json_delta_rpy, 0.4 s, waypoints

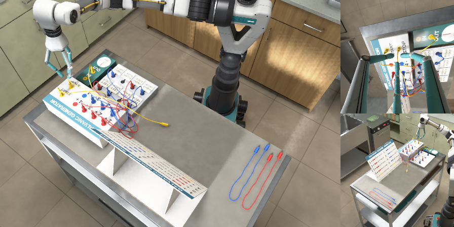R 474 -694 191, 13 0 -99, -44 90 -6, 22, tips 0 -17 200, 15 9 200, -15 9 199. Base. Camera 1186 -84 1157, -54 -12 -84, -23 97 1

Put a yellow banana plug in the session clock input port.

{"arm": {"position": {"x": 11.0, "y": 82.4, "z": 50.4}, "rotation": {"roll": 1.8, "pitch": 3.5, "yaw": -5.7}, "thumb": {"thumb_x": 0.0, "thumb_y": 0.1, "thumb_z": 0.0}, "index": {"index_x": 0.2, "index_y": 0.2, "index_z": -0.2}, "middle": {"middle_x": 0.1, "middle_y": -0.1, "middle_z": 0.3}}}
